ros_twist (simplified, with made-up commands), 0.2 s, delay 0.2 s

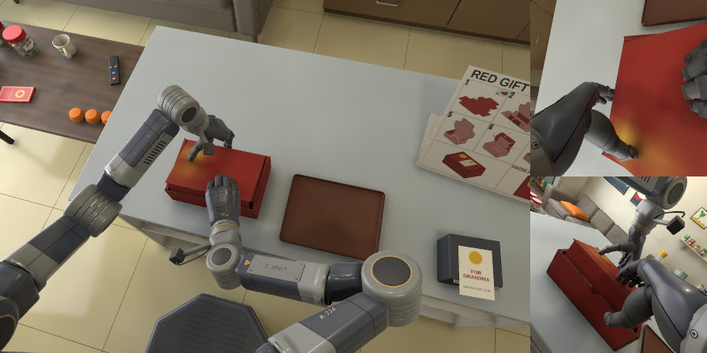R 449 -28 112, 39 18 -90, 82 38 43, 63, tips 15 8 124, 21 87 126, 4 87 126, -12 87 122, -28 89 109. L 583 47 87, -25 31 -92, -67 63 39, 96, tips 16 10 123, 21 -106 124, 4 -106 125, -12 -107 122, -28 -104 102. Base. Camera 202 -251 952, 37 14 -92, 26 -96 -4

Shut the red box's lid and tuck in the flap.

right_twist: {linear: {x: -0.010, y: 0.000, z: -0.072}, angular: {x: -0.06, y: 0.14, z: 0.00}}
right_gripper: {position: 0.065}
right_thumb: {thumb_x: 0.000, thumb_y: 0.000, thumb_z: 0.000}
right_index: {index_x: 0.000, index_y: 0.000, index_z: 0.000}
right_middle: {middle_x: 0.000, middle_y: 0.000, middle_z: 0.000}
right_ring: {ring_x: 0.000, ring_y: 0.000, ring_z: 0.000}
right_little: {little_x: 0.000, little_y: 0.000, little_z: 0.000}
left_twist: {linear: {x: -0.004, y: 0.008, z: -0.022}, angular: {x: -0.20, y: -0.19, z: 0.01}}
left_gripper: {position: 0.096}
left_thumb: {thumb_x: 0.000, thumb_y: 0.000, thumb_z: 0.000}
left_index: {index_x: 0.000, index_y: 0.000, index_z: 0.000}
left_middle: {middle_x: 0.000, middle_y: 0.000, middle_z: 0.000}
left_ring: {ring_x: 0.000, ring_y: 0.000, ring_z: 0.000}
left_little: {little_x: 0.000, little_y: 0.000, little_z: 0.000}
cmd_vel: {linear: {x: 0.000, y: 0.000}, angular: {z: 0.00}}
